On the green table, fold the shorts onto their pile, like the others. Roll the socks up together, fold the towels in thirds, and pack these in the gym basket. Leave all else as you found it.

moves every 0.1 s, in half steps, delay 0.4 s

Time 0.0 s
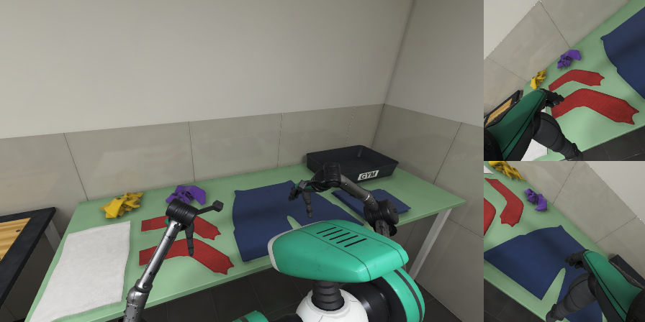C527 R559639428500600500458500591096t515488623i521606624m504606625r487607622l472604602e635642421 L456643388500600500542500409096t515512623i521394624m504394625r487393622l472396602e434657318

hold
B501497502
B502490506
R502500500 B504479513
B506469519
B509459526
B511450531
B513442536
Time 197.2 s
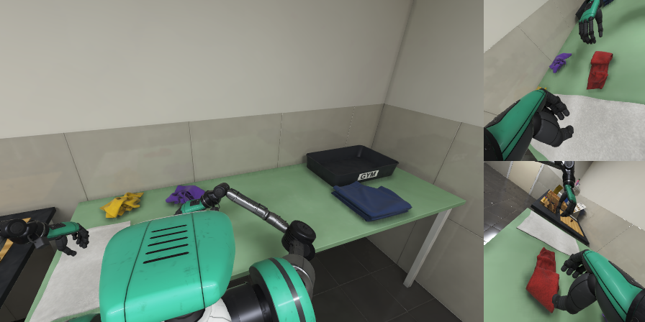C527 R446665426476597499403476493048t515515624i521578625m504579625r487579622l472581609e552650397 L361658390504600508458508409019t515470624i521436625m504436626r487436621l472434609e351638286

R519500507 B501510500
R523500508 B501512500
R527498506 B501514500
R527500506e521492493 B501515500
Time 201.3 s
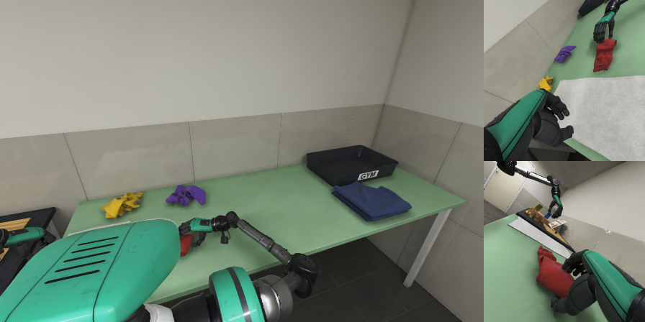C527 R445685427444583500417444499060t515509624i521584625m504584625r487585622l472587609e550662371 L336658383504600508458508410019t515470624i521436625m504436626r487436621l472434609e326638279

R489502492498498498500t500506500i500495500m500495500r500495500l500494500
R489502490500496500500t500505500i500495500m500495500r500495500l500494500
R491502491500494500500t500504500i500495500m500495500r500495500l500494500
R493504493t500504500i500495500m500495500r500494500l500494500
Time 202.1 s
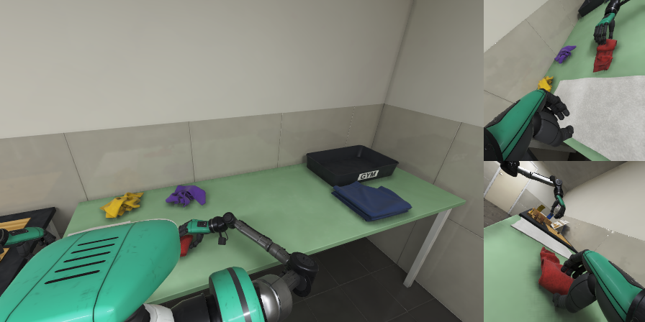C527 R442686425446584498416446497043t515518624i521576625m504576625r487576622l472576609e549662372 L336658383504600508458508410019t515470624i521436625m504436626r487436621l472434609e326638279

R496502501t500504500i500495500m500495500r500494500l500495500
R496504499t500505500i500495500m500495500r500494500l501495500
R498504500t500505500i500495500m500495500r500494500l501495500
R498504500t500505500i500494500m500495500r500494500l500495500
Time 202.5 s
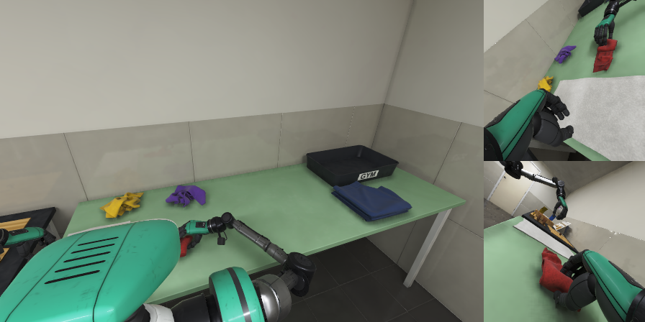C527 R441687424446584496416446495032t515522624i521570625m504570625r487568622l472569609e547663373 L336658383504600508458508410019t515470624i521436625m504436626r487436621l472434609e326638279

R498504500t500506500i500494500m500494500r500494499l500496500
R498506500t500507499i500493499m500494499r500493499l500495500
Rt500507499i500492499m500493499r500494500l500495500
R500506500t500502499i500492499m500493499r500495500l500495500
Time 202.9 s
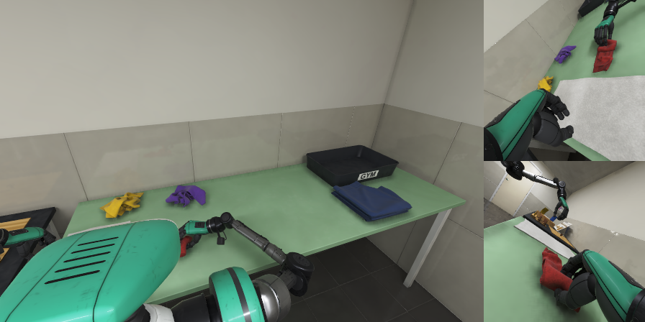C527 R440688424446584495416446494023t515526625i521565626m504564626r487561622l473562609e546664374 L336658383504600508458508410019t515470624i521436625m504436626r487436621l472434609e326638279

Ri500496499m500493499r500494500l500495500
R502506500i500498499m500493499r500494500l500495500
Rt500509498i499492498m500496498r501499500l500499500
Rt502523493i499485495m501493496
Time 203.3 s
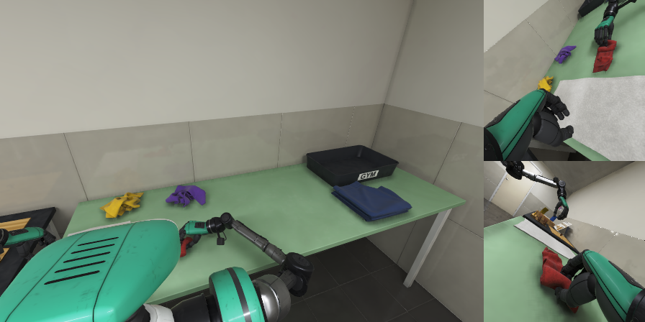C527 R440688424446584496416445494016t515529625i521560626m504559626r487553622l472556609e546664374 L336658383504600508458509410019t515470624i521436625m504436626r487436621l472434609e326638279

Rt503535486i499478491m501490494
Rt504536483i499478490m501489494r500499499
Rt503534484i496478490m501488494r500498499l500499500
Rm501488495l500498500
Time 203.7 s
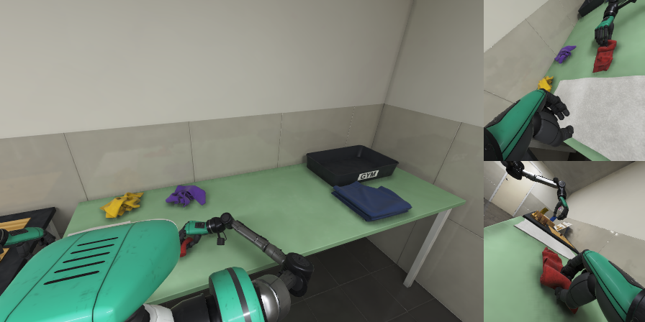C527 R440688424445584496417445494013t516529624i521559626m503557626r487550622l472552609e546664374 L336658383504600508458509410019t515470624i521436625m504436626r487436621l472434609e326638279

Rt504533484i501476490r500497499
Rm501487494
Rt505534484l500499500
Ri499475490r501497499
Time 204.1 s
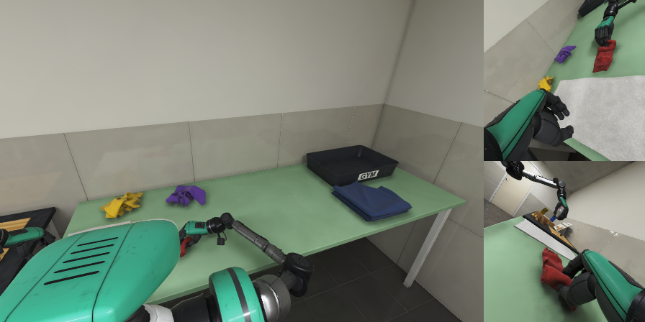C527 R440688424445584496417445494007t515535623i518558626m504556625r487551622l472552609e546664374 L336658383504600508458509410019t515470624i521436625m504436626r487436621l472434609e326638279

R498502498501500494500i498475489l501499500
R496494497502498488500t504535483m501486494r500496499
R490482498503498480500i498474489
R486470498503496470500m500486494l500499500
R483464495504496464500
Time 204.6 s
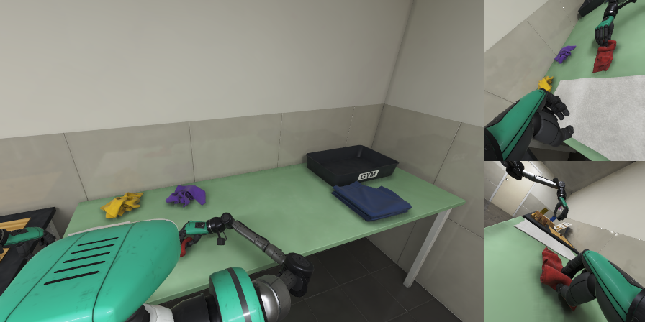C527 R440688424445584496417445494007t516535624i521558627m504557626r487550622l472550609e546664374 L336658383504600508458509410019t515470624i521436625m504436626r487436621l472434609e326638279

R481462495504494464500t503537483m500486494
R477466494506494464500t504537482i498475489
R475468494506494464500t504538482i498475489r501499500
R473472494507494465500m502486493e445462540
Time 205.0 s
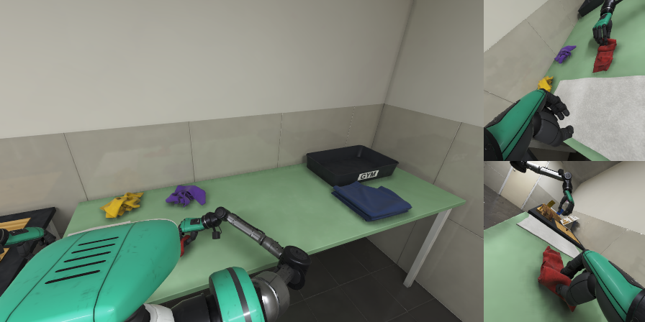C527 R439684424459591496409459491006t516534624i521556627m504555626r487548622l473549609e544660377 L336658383504600508458508410019t515470624i521436625m504436626r487436621l472434609e326638280

R471476491507492465500t504539481i498475488e442460538
R469480491507492465500
R467484489506492464500
R467488489507492465500
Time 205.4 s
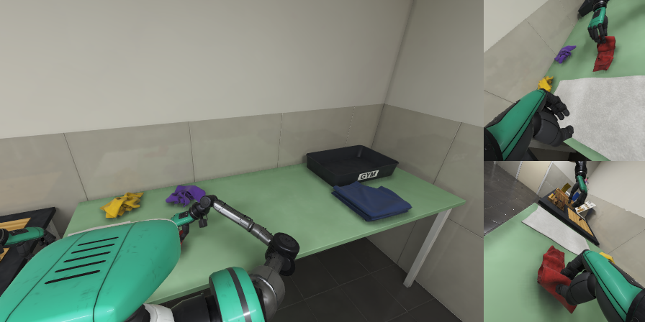C527 R435678423483599498402483487006t516534624i521555627m503554626r487548622l473549609e536654386 L336658383504600508458508410019t515470624i521436625m504436626r487436621l472434609e326638279

R465490489507492465500
R465494489509492465500
R465498489509492465500
R465502489509492465500
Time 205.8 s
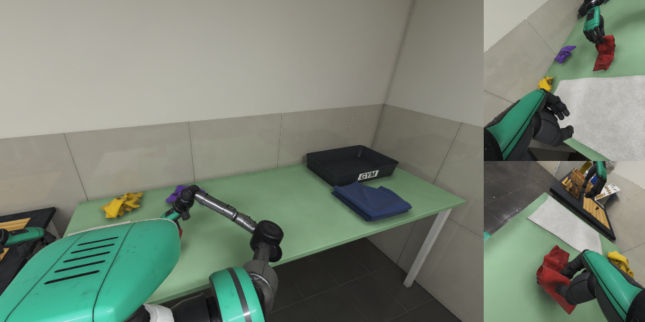C527 R429675421508600501402508481006t517533625i521554626m506554626r487548622l473549609e523647393 L336658383504600508458508410019t515470624i521436625m504436626r487436621l472434609e326638279

R465504489509492465500
R466508487511492467500
R466514487511492467500
R466520487511492467500
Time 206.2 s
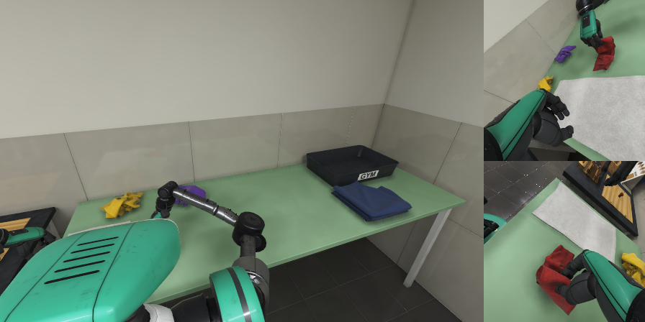C527 R423674419531595508408532477006t517533625i521554626m506553626r487548622l473549609e507640396 L336658383504600508458508410019t515470624i521436625m504436626r487436621l472434609e326638279

R466524487511490465500
R471520489511492471500
R481514493509494481500
R490506496505496491500
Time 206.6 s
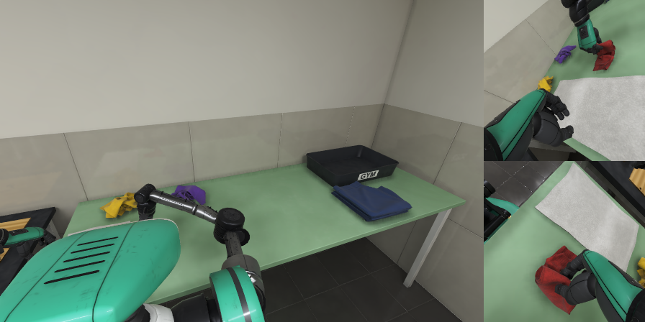C527 R417676417552584516420554475005t517533625i521554626m506553626r487548622l473549609e491636396 L336658383504600508458508410019t515470624i521436625m504436626r487436621l472434609e326638279

R498502498
hold
hold
hold
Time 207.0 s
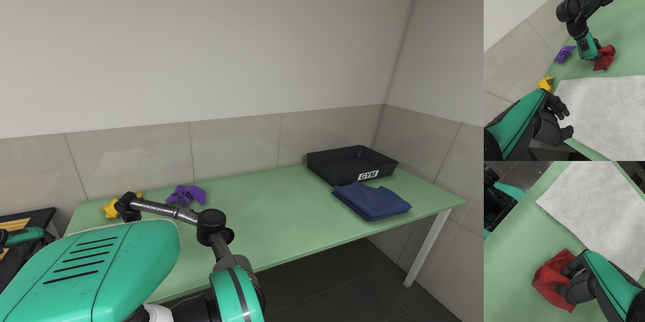C527 R412679416565572524432569475005t517533625i521553626m506553626r487548622l473549609e476634392 L336658383504600508458508410019t515470624i521436625m504436626r487436621l472434609e326638279

R492504497501500494500
R485506494502500490500
R481508491504500488500e460488484
R483508491506500489500e462484484
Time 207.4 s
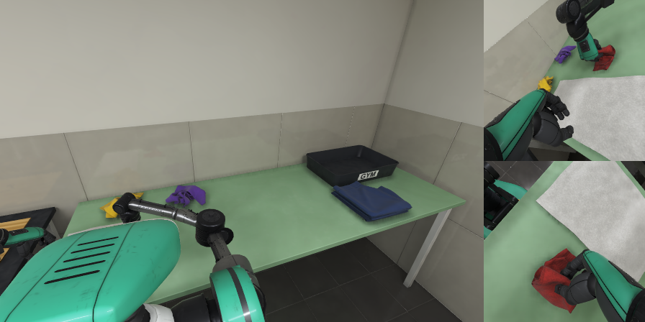C527 R412679416565572525433570475005t517533625i521553626m506553626r487548622l473549609e476634392 L336658383504600508458508410019t515470624i521436625m504436626r487436621l472434609e326638279

R483508493506500489500e465486480
R485510494504500490500e465492480
R485510494504500490500
R487510494503500492500
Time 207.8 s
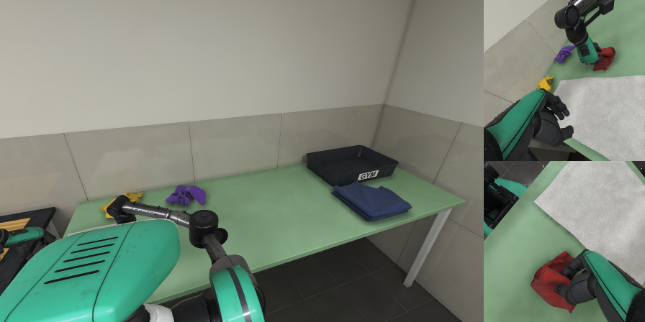C527 R410680415570567525437574476005t517533625i521553626m506553626r487548622l473549609e471633389 L336658383504600508458508410019t515470624i521436625m504436626r487436621l472434609e326638279

R491506495503500494500
hold
hold
Rt502539482
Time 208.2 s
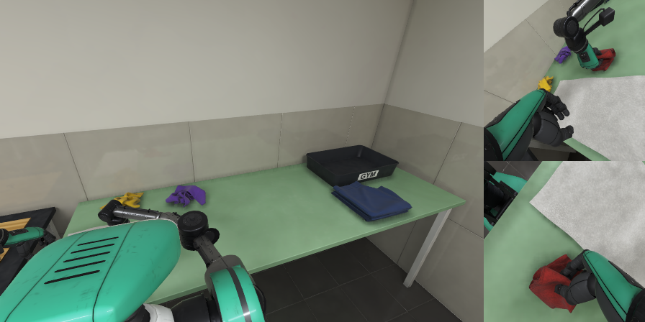C527 R407682414574561527443579479005t517533625i521553626m506553626r487548622l473549609e463631385 L336658383504600508458508410019t515470624i521436625m504436626r487436621l472434609e326638279

R500498500500500502500t501533486i498483493m499493496r499504501l498505501
R500498500497500504500t499508497i500505500m498512500r498518502l496518503
R500496500497500506500t498479501i502526501m498528501r499535501l500529502
R500494500497500506500t499470500i503535499m499530500r500532500l501531499
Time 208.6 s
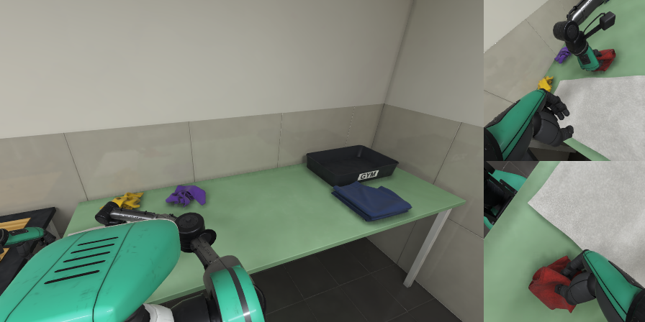C527 R406683413575560527444580479005t517533625i521553626m506553626r487548622l473549609e461631384 L336658383504600508458508410019t515470624i521436625m504436626r487436621l472434609e326638279

R498492500499500506500t499468499i501529497m500521499r502518498
R498492498499500504500t500485498i500513497m500512498r502510498l502513497
R498492498497500506500t500497499i500502499
R498492498497500508500r500504499l501504499
